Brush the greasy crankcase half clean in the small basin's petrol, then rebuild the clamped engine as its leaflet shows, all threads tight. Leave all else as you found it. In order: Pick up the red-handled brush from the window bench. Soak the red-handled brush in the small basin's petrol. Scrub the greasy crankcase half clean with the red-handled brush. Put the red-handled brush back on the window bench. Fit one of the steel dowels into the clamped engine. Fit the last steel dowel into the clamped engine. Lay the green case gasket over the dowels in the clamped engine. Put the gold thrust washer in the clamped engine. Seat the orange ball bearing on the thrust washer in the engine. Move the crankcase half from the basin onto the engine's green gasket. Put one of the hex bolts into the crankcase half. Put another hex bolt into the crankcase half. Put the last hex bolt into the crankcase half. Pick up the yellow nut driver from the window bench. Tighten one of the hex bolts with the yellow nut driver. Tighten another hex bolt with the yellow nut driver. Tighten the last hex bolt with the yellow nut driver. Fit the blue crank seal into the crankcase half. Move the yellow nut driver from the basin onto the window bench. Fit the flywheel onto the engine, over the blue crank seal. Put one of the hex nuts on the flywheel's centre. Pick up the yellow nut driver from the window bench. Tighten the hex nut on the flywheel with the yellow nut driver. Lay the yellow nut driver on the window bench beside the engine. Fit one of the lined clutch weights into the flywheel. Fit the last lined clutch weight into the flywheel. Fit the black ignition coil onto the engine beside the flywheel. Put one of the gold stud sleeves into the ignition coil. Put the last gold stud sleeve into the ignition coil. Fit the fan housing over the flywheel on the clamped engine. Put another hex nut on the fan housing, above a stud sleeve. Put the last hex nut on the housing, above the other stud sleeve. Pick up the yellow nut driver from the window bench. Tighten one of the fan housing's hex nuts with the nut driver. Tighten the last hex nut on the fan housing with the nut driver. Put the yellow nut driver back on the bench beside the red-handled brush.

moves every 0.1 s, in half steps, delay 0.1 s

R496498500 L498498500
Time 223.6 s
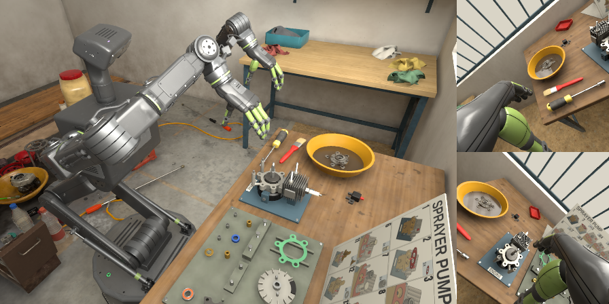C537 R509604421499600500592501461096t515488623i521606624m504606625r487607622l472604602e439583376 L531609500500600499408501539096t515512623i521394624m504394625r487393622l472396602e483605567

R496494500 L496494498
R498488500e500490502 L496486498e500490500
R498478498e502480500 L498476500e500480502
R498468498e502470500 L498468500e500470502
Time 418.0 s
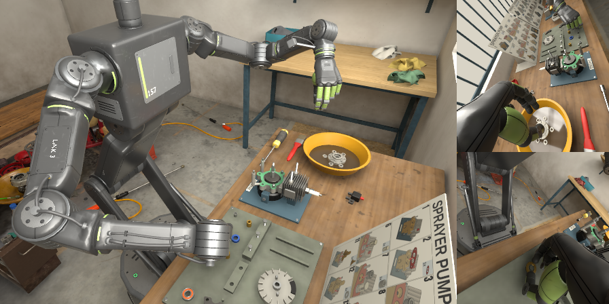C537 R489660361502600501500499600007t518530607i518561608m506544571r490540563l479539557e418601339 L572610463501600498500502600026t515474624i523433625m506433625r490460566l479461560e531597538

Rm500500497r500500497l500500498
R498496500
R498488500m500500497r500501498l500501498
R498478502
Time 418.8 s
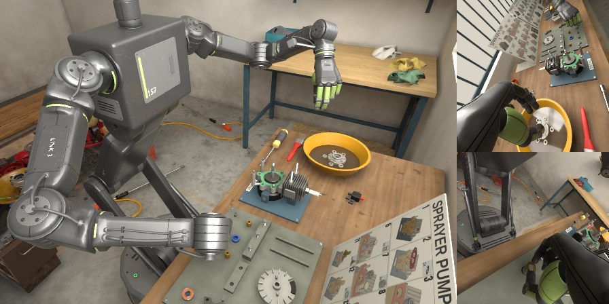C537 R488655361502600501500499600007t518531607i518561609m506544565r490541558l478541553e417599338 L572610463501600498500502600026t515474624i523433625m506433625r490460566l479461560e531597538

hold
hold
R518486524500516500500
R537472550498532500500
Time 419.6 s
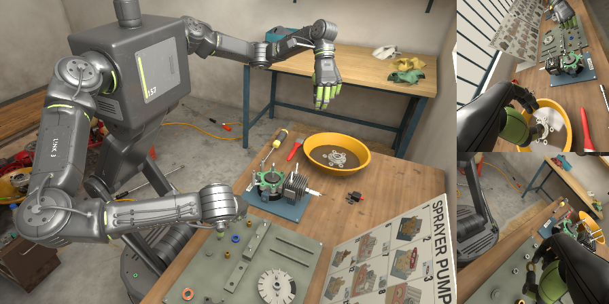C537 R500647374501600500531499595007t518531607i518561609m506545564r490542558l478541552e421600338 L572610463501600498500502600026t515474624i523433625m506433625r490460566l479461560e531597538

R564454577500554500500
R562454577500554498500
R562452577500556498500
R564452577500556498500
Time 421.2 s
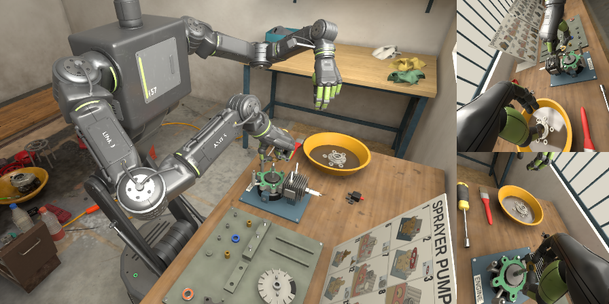C537 R533629415501600502596499526007t518531607i518561609m506545564r490542558l478541552e457602355 L572610463501600498500502600026t515474624i523433625m506433625r490460566l479461560e531597538

hold
R496498498
hold
Rt499502499i501493496r499501499
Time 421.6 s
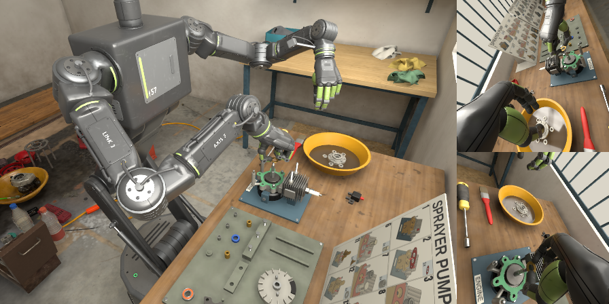C537 R533629415501600502596499526007t518531607i518561609m506545564r490542558l478541552e456602355 L572610464501600498500502600026t515474624i523433625m506433625r490460566l479461560e531597538

R496504500500500496500
R494514501501500492500
R492520501503500490500
R494522499
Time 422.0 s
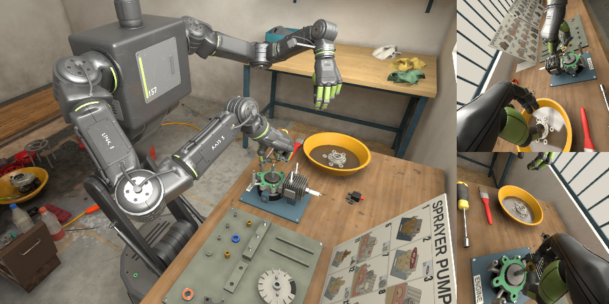C537 R533631415503600503596496526007t518530607i518561608m506545564r490542557l478542552e455604354 L572610464501600498500502600026t515474624i523433625m506433625r490460566l479461560e531597538

R496526500
R498530500
R498526500
hold
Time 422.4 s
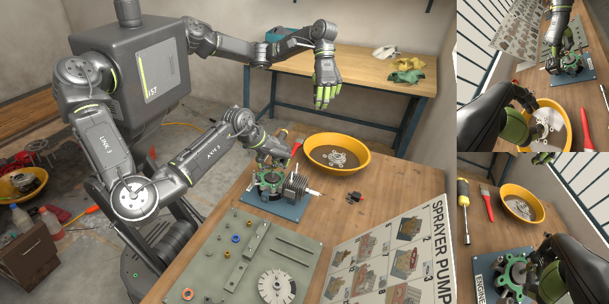C537 R533637415506600503596493526007t518530607i518561608m506545564r489542557l478542552e452608355 L572610464501600498500502600026t515474624i523433625m506433625r490460566l479461560e531597538

hold
hold
hold
R498498500500500504500
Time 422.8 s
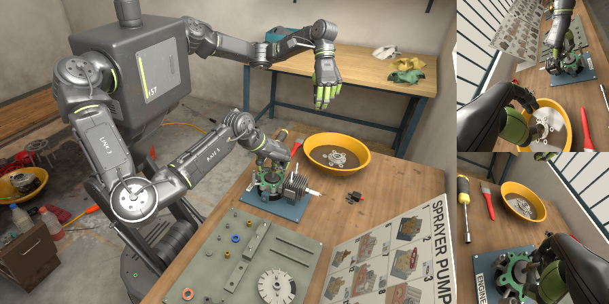C537 R533639415506600504596493526007t518530607i518561608m506545564r489542557l478542552e451608355 L572610464501600498500502600026t515474624i523433625m506433625r490460566l479461560e531597538

R500498500497500508500
R500500500497500506500
R500500500
R498500500
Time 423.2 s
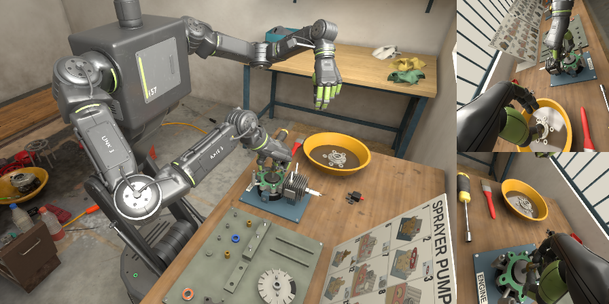C537 R533639415502600502596497526007t518530607i518561608m506545564r489542557l478542552e453607356 L572610464501600498500502600026t515474624i523433625m506433625r490460566l479461560e531597538

R496500502
hold
R496500500
R498500498
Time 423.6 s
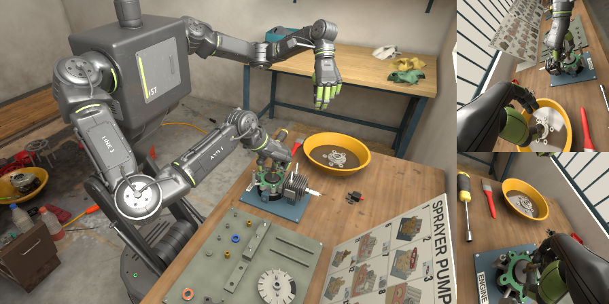C537 R533639415502600502596497526007t518530607i518561608m506545564r489542557l478542552e453608356 L572610463501600498500502600026t515474624i523433625m506433625r490460566l479461560e531597538

R498502498
hold
hold
hold
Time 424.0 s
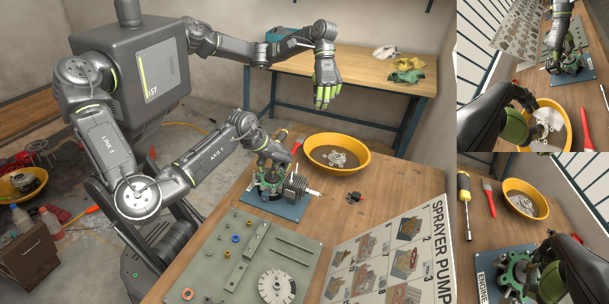C537 R533640415502600502596497526007t518530607i518561608m506545564r489542557l478542552e453608356 L572610464501600498500502600026t515474624i523433625m506433625r490460566l479461560e531597538

R498510500
R498520500
R496520502
R496514502
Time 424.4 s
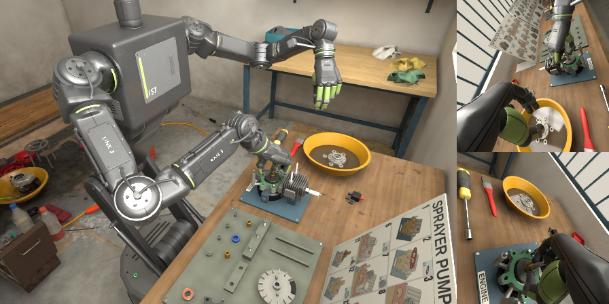C537 R533642415502600502596498526008t518530607i518561608m506545564r489542557l478542552e452609356 L572610464501600498500502600026t515474624i523433625m506433625r490460566l479461560e531597538

R498506500
R498500500
hold
hold
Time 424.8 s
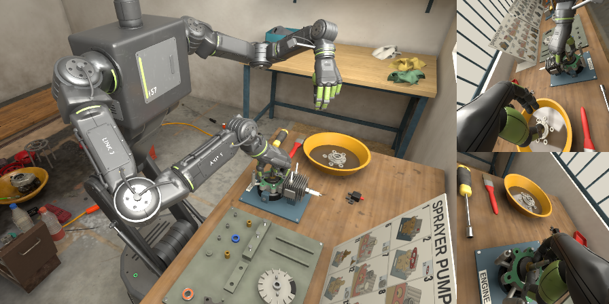C537 R533645415502600502596497526008t518530607i518561608m506545564r489542557l478542552e452610357 L572610463501600498500502600026t515474624i523433625m506433625r490460566l479461560e531597538

hold
Ri501495498
Rt499501499i500498499
Rt500499500i500501500
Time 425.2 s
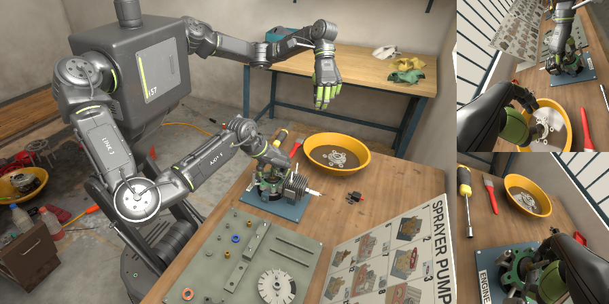C537 R533645415502600502596497526008t518530607i518561608m506545564r489542557l478542552e452610357 L572610463501600498500502600026t515474624i523433625m506433625r490460566l479461560e531597538

Rt500496501i500503500
Rt500494501i499506500
Rt500495499i499508499m500500502r500499504l500499502
Rm500497506l501497503
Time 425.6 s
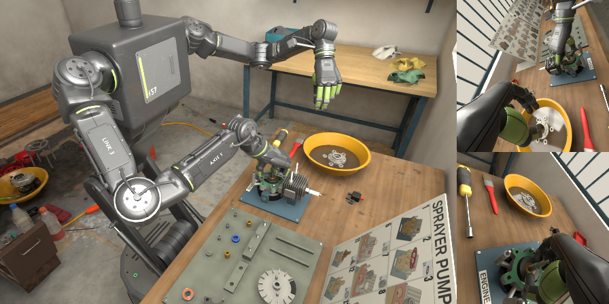C537 R533645415502600502596497526013t517527608i518564608m506545564r489542557l478542552e452610357 L572610464501600498500502600026t515474624i523433625m506433625r490460566l479461560e531597538

Rm500498507l500499503
Rm500500506r500500502l500500502
Rm500501505r500500502l500500502
Rm500501503r500500502
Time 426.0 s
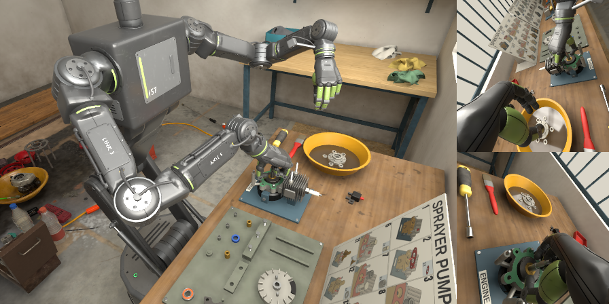C537 R533645415502600502596497526017t518524607i517570607m506543572r490541561l478540556e452610357 L572610464501600498500502600026t515474624i523433625m506433625r490460566l479461560e531597538

Rr500500502l501500502
Rr500500502
R498494500i500499500l501500502
R498470498r500500501
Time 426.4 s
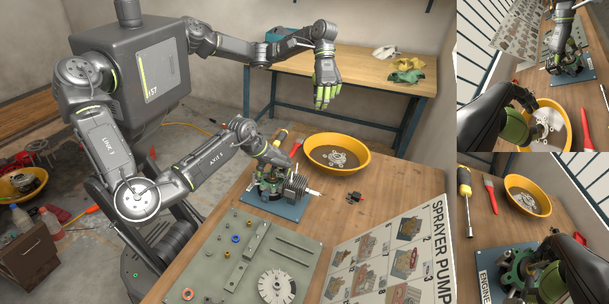C537 R533645415502600502596497526018t518524606i517570607m506544575r490541564l479540558e452610357 L572610464501600498500502600026t515474624i523433625m506433625r490460566l479461560e531597538

R496444498r500499501e517470490
R496436498
R496442498
R498464500
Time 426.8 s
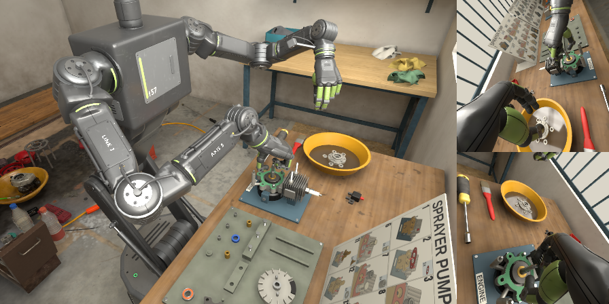C537 R533635415502600502596497526018t518524607i517569607m506544575r490540566l479539559e454605355 L572610464501600498500502600026t515474624i523433625m506433625r490460566l479461560e531597538

R498486500
hold
hold
R484484480500498500500t499497500i500504500
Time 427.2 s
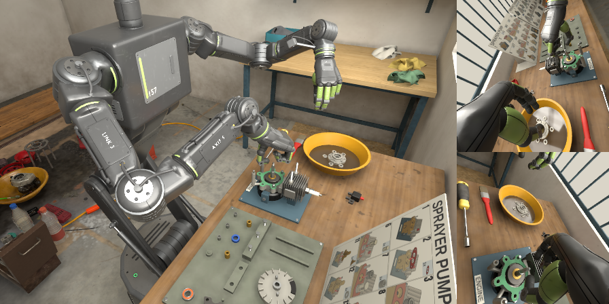C537 R533631415502600502596497526018t518524607i517569607m506544575r490540566l479539559e456603355 L572610464501600498500502600026t515474624i523433625m506433625r490460566l479461560e531597538

R470472459500494502500
R454484437500494500500t499497500
R442506422500494500500
R438518415500492502500
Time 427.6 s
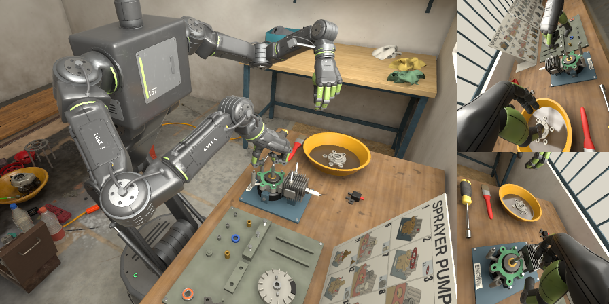C537 R527627407502600502596498529023t517521606i517573607m506544575r490540566l479539559e448601348 L572610464501600498500502600026t515474624i523433625m506433625r490460566l479461560e531597538

R440520415500492500500
R440522417500492500500
R438524417500492502500
R440524417500492502500
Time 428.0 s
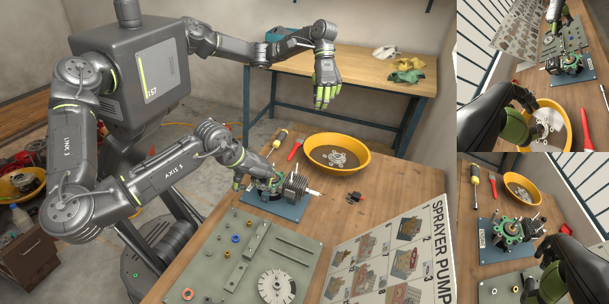C537 R514632388502600501594498535023t516520607i517573607m506544575r490540566l479539559e427599339 L572610463501600498500502600026t515474624i523433625m506433625r490460566l479461560e531597538

R440524417502492500500
R440522415502492500500
R440522417500492502500
R440524417500492502500
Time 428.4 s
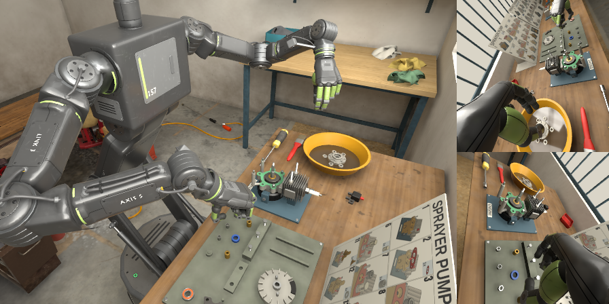C537 R502638369502600502592497540023t516520607i517573607m506544575r490540566l479539559e407593335 L572610463501600498500502600026t515474624i523433625m506433625r490460566l479461560e531597538

R440524419500492500500
R440522419500492500500
R440522419500492500500
R442528420500492500500
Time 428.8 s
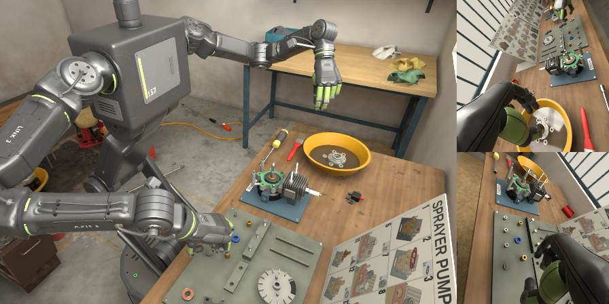C537 R489643350502600501589498545023t516520607i517573607m506544575r490540566l479539559e393585335 L572610463501600498500502600026t515474624i523433625m506433625r490460566l479461560e531597538

R447534426500492500500
R465544452
R482548478498496500500
R494530495
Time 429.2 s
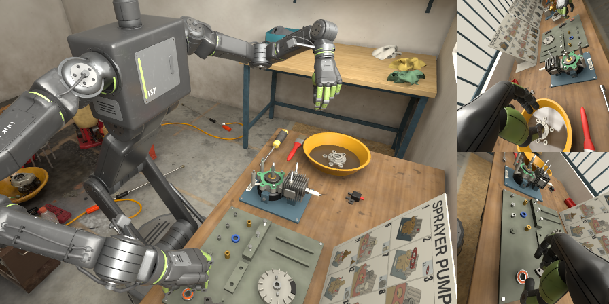C537 R478652335502600501587498549023t516520607i517573607m506544575r490540566l479539559e387583336 L572610463501600498500502600026t515474624i523433625m506433625r490460566l479461560e531597538

R498508500
hold
hold
hold
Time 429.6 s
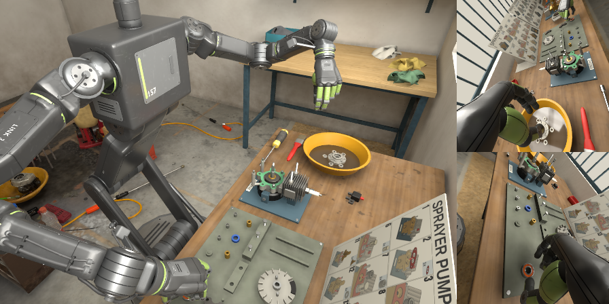C537 R477656334502600500587498550023t516520607i517573607m506544575r490540566l479539559e388585336 L572610463501600498500502600026t515474624i523433625m506433625r490460566l479461560e531597538

hold
R500496502
hold
R500496502
